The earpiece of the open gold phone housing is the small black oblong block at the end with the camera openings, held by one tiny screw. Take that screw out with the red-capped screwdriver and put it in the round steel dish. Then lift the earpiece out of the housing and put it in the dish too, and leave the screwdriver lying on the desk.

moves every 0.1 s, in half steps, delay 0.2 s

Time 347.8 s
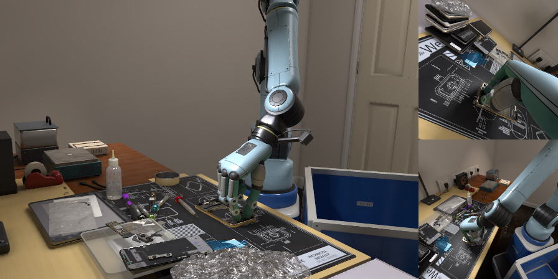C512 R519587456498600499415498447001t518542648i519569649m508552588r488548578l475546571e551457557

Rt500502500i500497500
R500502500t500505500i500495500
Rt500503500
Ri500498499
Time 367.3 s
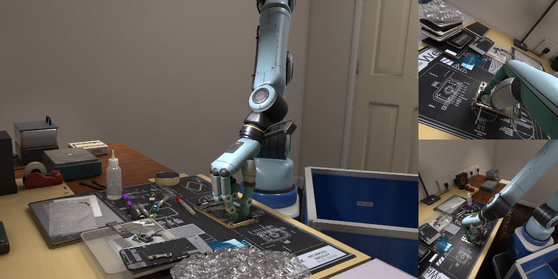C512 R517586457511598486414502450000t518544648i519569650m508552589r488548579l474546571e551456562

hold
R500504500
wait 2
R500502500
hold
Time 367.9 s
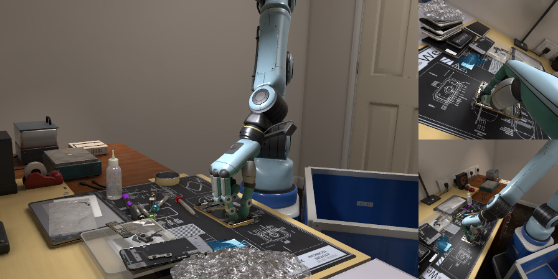C512 R517587457511598486414502450000t518544648i519569650m508552589r488548579l474546571e551456562

hold
R500500500
R500502500
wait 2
R500504500t500499500
hold
R500500500
Rt500499500
hold
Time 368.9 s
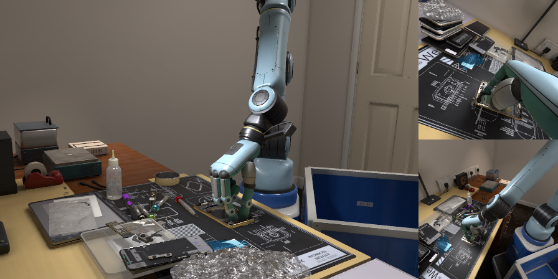C512 R517587457511598486414503450000t518543648i519568650m508552589r488548579l474546571e551456562

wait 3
Rt500501500i500498500
Rt500504500i501495500
Rt500505500i501494500
Rt500505500
Rt500503499i501495498m500500499r500500499
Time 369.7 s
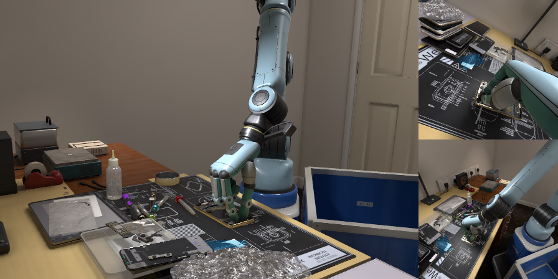C512 R517587457511598486414502450000t518545648i519567650m508552589r488548579l474546571e551456562

Rt500506498i501492497m500500496r500500497l501501497
Rr500500496
Rm500500496l501501497
Rm500500496r500500497l500500497
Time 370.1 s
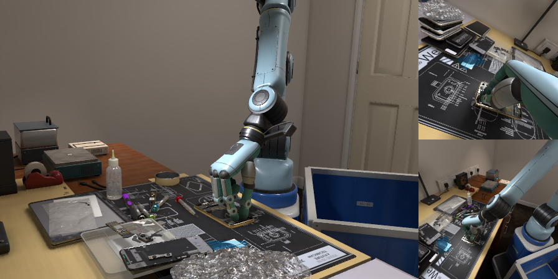C512 R517587457511598486414502450000t518544649i519566650m508552586r488548576l475547569e551456562

Rm500500496r500500497l500500497
Rm500500496r500500497l500500497
hold
Rm500501498r499501498l500501498
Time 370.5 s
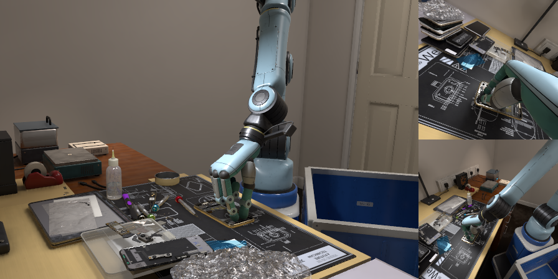C512 R517587457511598486414503450000t518544649i519566650m508552581r489548572l475547565e551456562

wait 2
Rm500500499r500502499
R499500499503500497500
R499500499504500496500
R499500499504500493500
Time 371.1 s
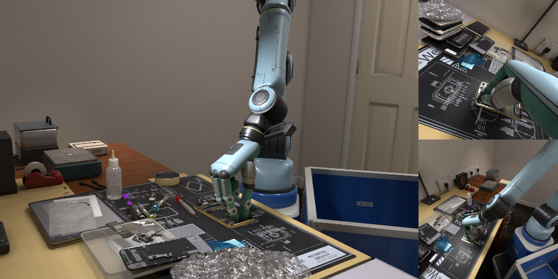C512 R517587457511598486414503450000t518544649i519566650m508553578r488550569l474548563e551456562

R499500499504500493500
R499500499504500493500
R497498497504500493500
R496500498504500493500
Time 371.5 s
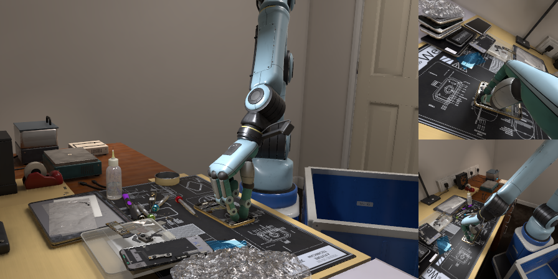C512 R517587457515598489414507450000t517544649i519565650m508553578r488550569l474548563e550455560

R497500500504500493500
hold
R500500500t501508498i501493498
hold
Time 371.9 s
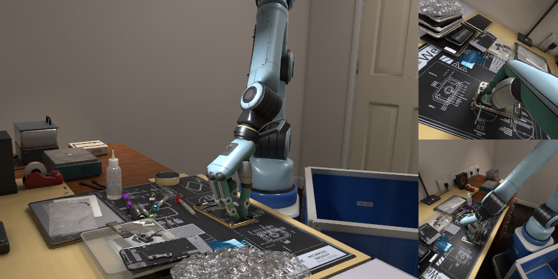C512 R517587457519598491414512450000t518547648i520562649m508553578r488550569l474548563e549454558

Rt501505498
Rt501506498i501495498
R500498500t501511496i502489496m500500501r500500501l501500501
R500494500t503522491i504478490
R501490501497498500500t503523491i504478490m500500501l500500501
R503492503489496502500t502513495i502489495m500499504r500499502l500500502
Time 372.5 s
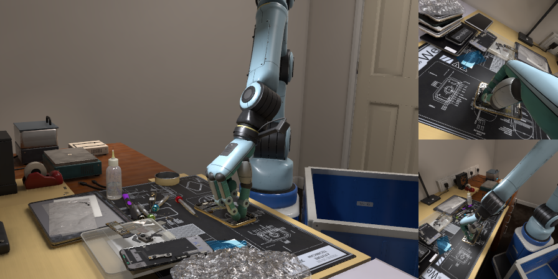C512 R517587456519598492414512450000t518548648i520561649m508553578r488550570l475548563e549453557

R504496507480494502500t501500499i500503500m500500507r500498504l500500504
R507500510474492502500t500493500i499510501m500499509r500499503l500499504
R507504510477492502500m500500506r500500502l500500503
R507504507484494501500r500500502l500500502
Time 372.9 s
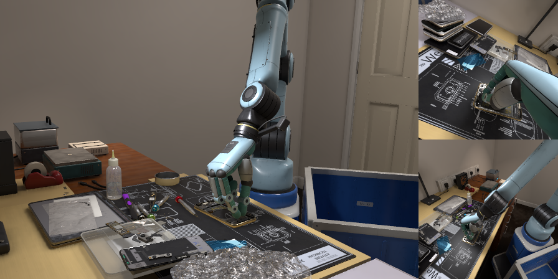C512 R517586457518597485415508447000t518548647i521563649m508552584r488549573l474548567e550454561

Ri499501500r500500502l500500502
Rr500500502
Rt500500501r500500502l501499501
Rt500501501i500499500
